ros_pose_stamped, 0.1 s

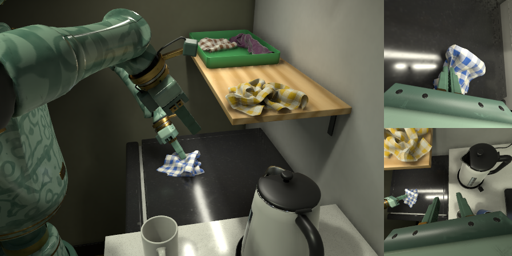R 459 -209 377, 53 9 -85, 17 -99 0, 40. L 513 196 23, 44 -46 -77, -26 -88 39, 3. Base. Camera 348 -768 679, 18 86 -48, 98 -21 -1
right_pose: {position: {x: 0.4587, y: -0.2090, z: 0.3774}, orientation: {x: -0.957, y: -0.079, z: -0.277, w: 0.025}}
right_gripper: {position: 0.0398}
left_pose: {position: {x: 0.5129, y: 0.1959, z: 0.0235}, orientation: {x: 0.938, y: -0.075, z: 0.252, w: 0.228}}
left_gripper: {position: 0.0027}
base: {forward: 0.0000, left: 0.0000, turn_left: 0.000}

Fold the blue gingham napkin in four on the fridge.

right_pose: {position: {x: 0.4588, y: -0.2090, z: 0.3775}, orientation: {x: -0.957, y: -0.079, z: -0.277, w: 0.025}}
left_pose: {position: {x: 0.5114, y: 0.1922, z: 0.0260}, orientation: {x: 0.937, y: -0.076, z: 0.252, w: 0.228}}
left_gripper: {position: 0.0157}
base: {forward: 0.0002, left: 0.0000, turn_left: 0.000}
